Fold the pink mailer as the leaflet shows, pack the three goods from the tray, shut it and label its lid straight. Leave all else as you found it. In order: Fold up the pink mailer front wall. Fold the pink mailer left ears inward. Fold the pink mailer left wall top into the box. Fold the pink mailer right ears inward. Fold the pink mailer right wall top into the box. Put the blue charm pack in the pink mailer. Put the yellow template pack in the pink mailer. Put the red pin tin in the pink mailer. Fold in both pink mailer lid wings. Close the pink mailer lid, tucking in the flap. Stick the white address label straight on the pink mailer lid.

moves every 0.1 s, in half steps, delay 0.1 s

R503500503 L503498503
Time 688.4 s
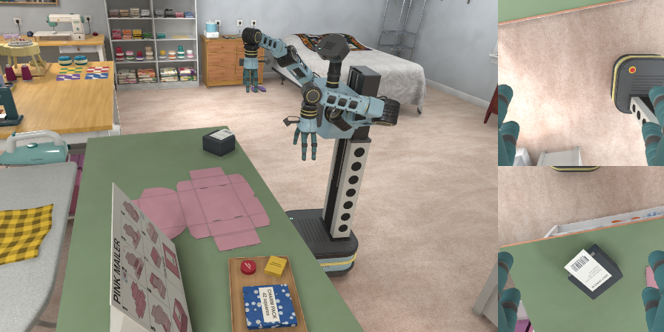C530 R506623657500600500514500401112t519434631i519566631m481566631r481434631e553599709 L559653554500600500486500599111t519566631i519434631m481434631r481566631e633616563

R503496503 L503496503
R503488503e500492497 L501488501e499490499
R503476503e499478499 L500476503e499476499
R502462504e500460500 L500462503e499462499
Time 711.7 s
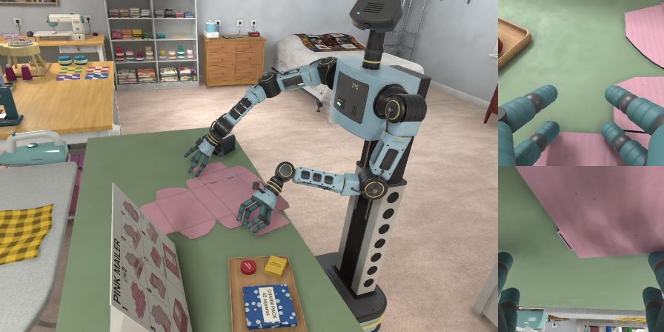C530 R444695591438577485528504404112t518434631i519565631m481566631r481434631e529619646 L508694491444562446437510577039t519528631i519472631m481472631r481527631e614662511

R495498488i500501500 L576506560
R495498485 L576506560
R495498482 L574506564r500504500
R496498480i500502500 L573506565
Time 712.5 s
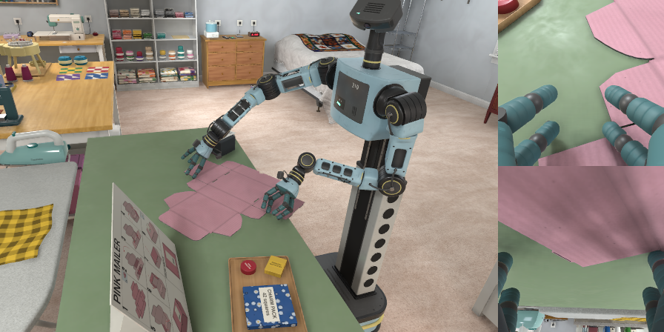C530 R442695586438577485529504404112t518434631i519565632m481566631r481434631e528619641 L530694510444562446437510577039t519528631i519472631m481472631r481528631e633663518

R500500476i500503499 L544506556
R500500482 L532506539
Ri500504499
Ri500504498
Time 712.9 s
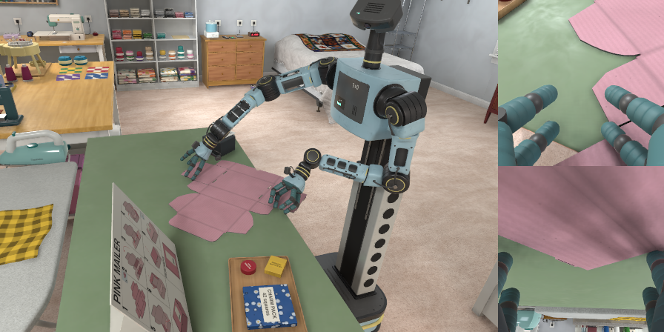C530 R442695582438577484529504404112t518434631i519565632m481566631r481434631e527620638 L536694517444562445437510577039t519528631i519472631m481472631r481527631e639662521

Ri500504498 Lr500506501
hold
Ri500505498 Lr500507501
L507494507493504499500
Ri500505498 L510474509480510504500
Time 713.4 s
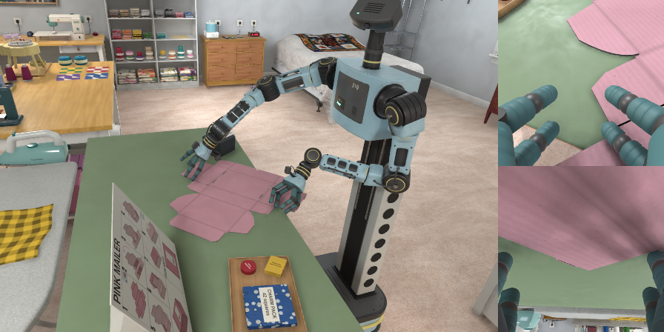C530 R442695582438577484529504404112t518434631i519565632m481566631r481434631e527620638 L536694518444562445437510577039t519528631i519472631m481472631r481527631e639661522

L520458526462520509500
L534450549447528514500r500502500e522498469
Ri500504498 L548458570437534519500r500497500e525498463
L555472579433540518500r500496500
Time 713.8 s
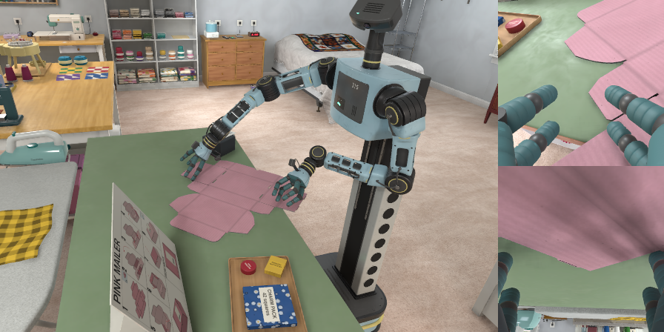C530 R441695582438577485529504404112t518434631i519566631m481566631r481434631e527620638 L539687523435547440444524579039t519528631i519472631m481472631r481532632e642661519

Ri500504498 L555486579433546515500
L554498575434550511500
Ri500503498 L551506569435554509500
L549510565435556506500r500499499
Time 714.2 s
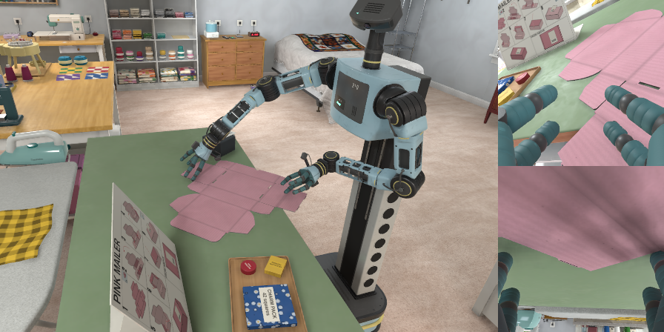C530 R441695582437577485528504404112t518434631i519567631m481566631r481434631e527620637 L548684537416517449464553577039t519528631i519472631m481472631r481529632e646661511

L547512564437556505500
L547512561437556505500
L546512563437556505500
Ri500502499 L546510563437556505500e495492442
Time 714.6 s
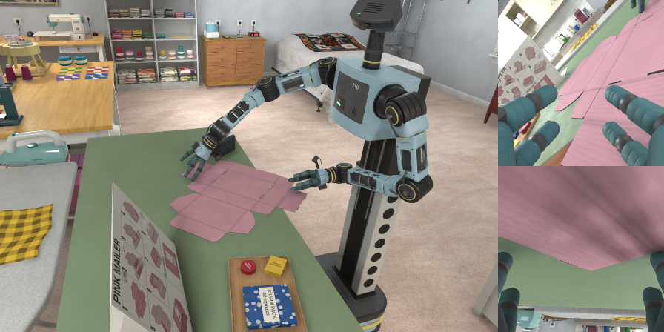C530 R441695582437577485528504404112t518434631i519567630m481566631r481434631e527620637 L554685547405502470482575564039t519528631i519472631m481472631r481528631e648660504

Ri500502500 L546510563437556505500e493490442
L546512560437556505500
L537522555437554505500
L525540547439554505500
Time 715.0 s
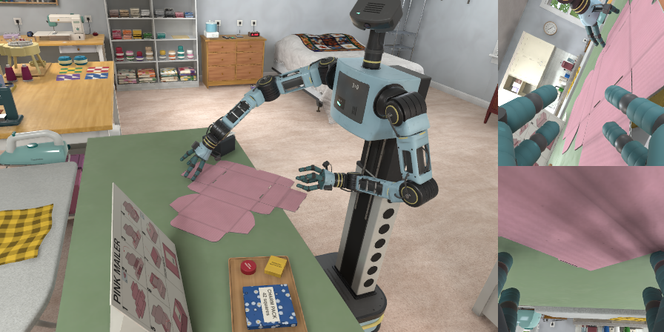C530 R442695582437576485529504404112t518434631i519567631m481566631r481434631e527620637 L561688559400495505497594533039t519528631i519472631m481472631r481528631e647658494

L511560536444550503500
Ri500501499 L494578522449544503500
L488574511460534502500
L489550503
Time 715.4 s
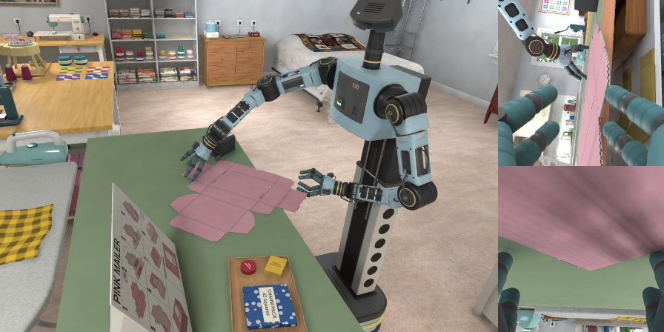C530 R442695582437577485529504404112t518434631i519566631m481566631r481434631e527620637 L562698564405498531500600505039t519528631i519472631m481472631r481528631e642658489

hold
L500508500
Ri500501500
hold
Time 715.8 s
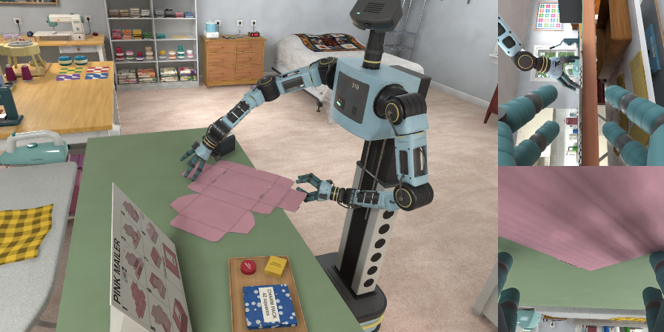C530 R442695582437577485529504404112t518434631i519566631m481566631r481434631e527620637 L561701564406500535500600500039t519528631i519472631m481472631r481528631e640658488

hold
hold
Ri500501500 L503498500
L504498501
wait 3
L478500510t500495500i500505500m500505500r500496500
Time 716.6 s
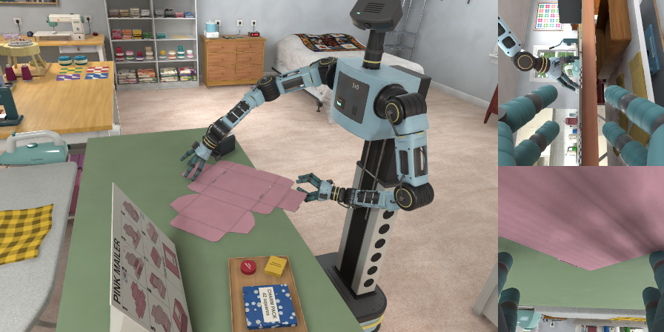C530 R442695582437577485529504404112t518434631i519567631m481566631r481434631e527620637 L561701565406500535500600500039t519528631i519472631m481472631r481528631e640658488

L454500521
L442498526t500494500i500505500m500505500r500496500
L445498523t500494500i500505500m500505500r500496500e465512525
L464498516t500494500i500505500m500505500r500496500e474508514
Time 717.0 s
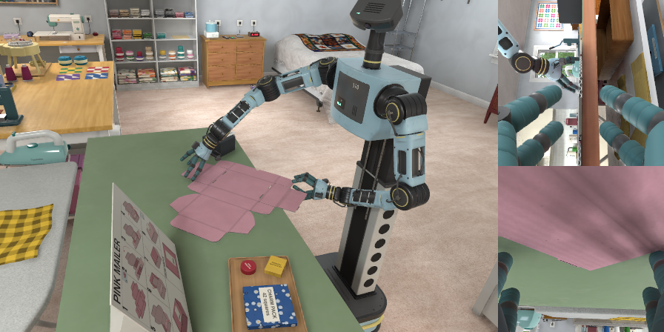C530 R442695582437577485529504404112t518434631i519566631m481566631r481434631e527620637 L556701567406500535500600500030t519523631i519476631m481476631r481525631e637660491

Ri500500499 Lt500494500i500505500m500505500r500496500
L496500502t500494500i500505500m500505500r500496500
Lt500494500i500505500m500505500r500496500
Lt500494500i500505500m500505500r500496500
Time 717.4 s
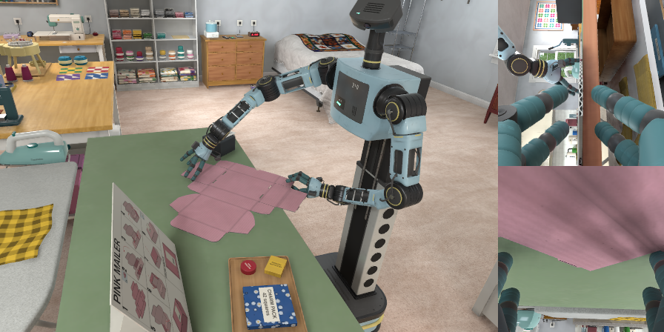C530 R442695582438577485529504404112t518434631i519566631m481566631r481434631e527620637 L551701569406500535500600500017t519515631i519482631m481482631r481520631e634661493

Ri500500501 Lt500494500i500505500m500505500r500496501
Lt500494500i500505500m500505500r500496501
R503486500501502499500 Lt500494500i500505500m500505500r500495500
R505458497501504496500 L504500501500498500500i500505500m500505500r500494500
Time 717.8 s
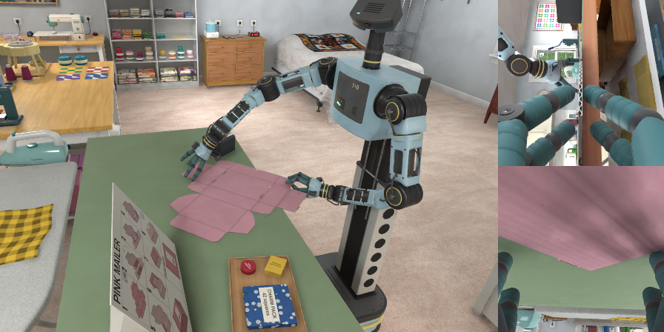C530 R442695582437577485529504404112t518434631i519566631m481566631r481434631e527620637 L551701569406500535500600500004t519508631i519488631m481488631r481516631e634661493

R520442483499510489500e489468506 L509500505t500499500i500505500m500503500r500494500
R549446458498518482500e488468495 L516498512i500500499m500500499r500495500
R578464433497524473500 L524498516500498500500t500499499r500494500
R600480415497526470500 L529498521500496500500t500497498i500503499m500502499r500498499
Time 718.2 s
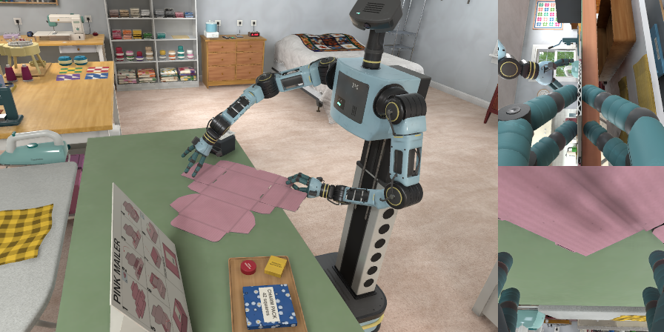C530 R444688580441580487524503403112t518434631i519566631m481566631r481434631e526616639 L552701570406500534500600500001t519507632i519490632m481490632r481510631e635661494

R608488406498528469500 L535498524500494500500t500488494i500517493m500516493r500487493
R612492405497528468500 L540500528500494500500t500480489i500530483m500529484r500475484
R614496403497530468500 L544500532500494500500t500474483i500537473m500536474r500467474
R615496404497528468500 L544500534500494500500i500536474m500535475r500467475
